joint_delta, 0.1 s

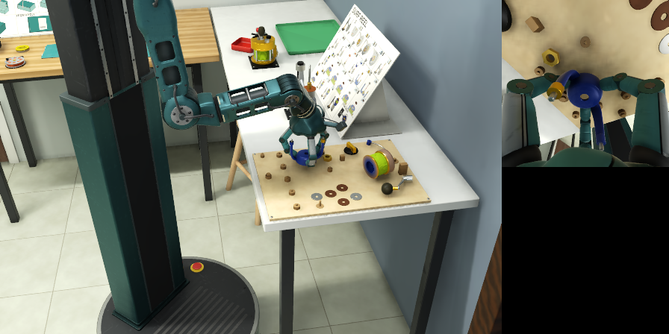R joints -46 -1 101 19 -64 150, 304 275 35, 0 0 -100, -29 -96 0, 49, tips 0 -34 143, 28 16 139, -29 17 140. Torso joints 745. Base. Camera 910 -818 883, -48 66 -57, 82 57 -3

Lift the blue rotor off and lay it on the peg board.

R500497474503530490485t500514493i488493495m513491494 B500500500
